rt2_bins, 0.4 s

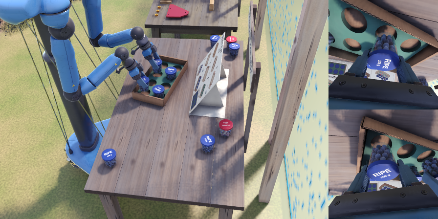R 363 -27 104, 40 11 -91, -26 97 0, 65. L 408 143 104, 42 -1 -91, 1 100 0, 64. Base. Camera 777 -1404 1304, -16 69 -71, 99 15 -7

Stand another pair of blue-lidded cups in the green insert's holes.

0 125 128 100 128 128 128 91 127 128 101 128 128 129 92 128 128 128
